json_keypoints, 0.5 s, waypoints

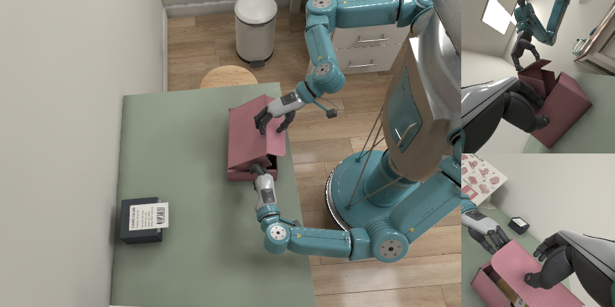R 552 61 174, 27 18 -94, 94 14 30, 39, tips 15 20 124, 21 73 126, 4 74 125. L 601 170 73, 30 -65 -70, 2 74 -67, 21, tips 15 -29 124, 21 -66 125, 4 -64 125. Base. Camera 646 623 1143, 3 -45 -89, -100 2 -4
{"right": {"points": [519.7, 39.2, 287.1, 524.8, 57.0, 165.0, 580.1, 65.1, 182.5], "thumb": [15.4, 20.0, 124.4], "index": [21.3, 73.5, 125.6], "middle": [4.1, 73.6, 125.4]}, "left": {"points": [565.2, 247.3, 157.3, 602.0, 184.8, 59.5, 601.0, 154.3, 87.3], "thumb": [15.0, -28.9, 123.9], "index": [21.3, -65.9, 125.5], "middle": [4.3, -64.3, 124.7]}, "base": [0.0, 0.0, 0.000]}

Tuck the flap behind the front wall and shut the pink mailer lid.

{"right": {"points": [534.4, 38.0, 254.2, 543.0, 55.9, 132.4, 597.6, 63.1, 151.2], "thumb": [15.3, 20.2, 124.2], "middle": [4.1, 73.5, 125.4]}, "left": {"points": [565.6, 245.6, 145.9, 601.4, 179.7, 51.3, 600.9, 159.8, 68.7], "thumb": [15.4, -29.1, 123.7], "index": [20.6, -51.0, 121.5], "middle": [4.3, -64.6, 125.9]}, "base": [0.0, 0.1, 0.000]}
